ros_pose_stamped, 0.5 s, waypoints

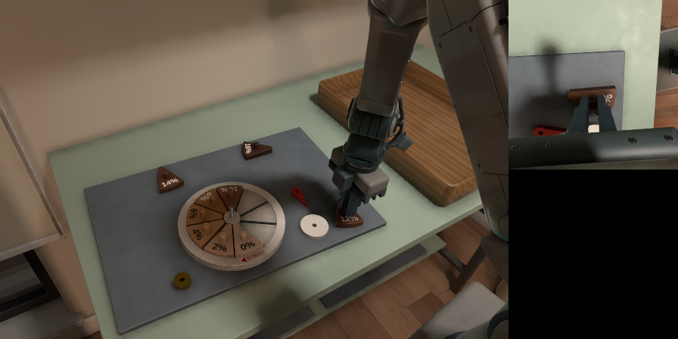R 422 -144 41, 0 0 -100, -99 14 0, 12. Base. Camera 110 333 639, 58 -44 -69, -59 -81 3
pose: {position: {x: 0.4216, y: -0.1445, z: 0.0408}, orientation: {x: -0.655, y: 0.756, z: -0.001, w: 0.000}}
gripper: {position: 0.0117}
base: {forward: 0.0000, left: 0.0000, turn_left: 0.000}

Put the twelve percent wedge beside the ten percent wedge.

pose: {position: {x: 0.4260, y: -0.1400, z: 0.0627}, orientation: {x: -0.681, y: 0.732, z: 0.000, w: 0.000}}
gripper: {position: 0.0000}
base: {forward: -0.0008, left: 0.0000, turn_left: 0.000}
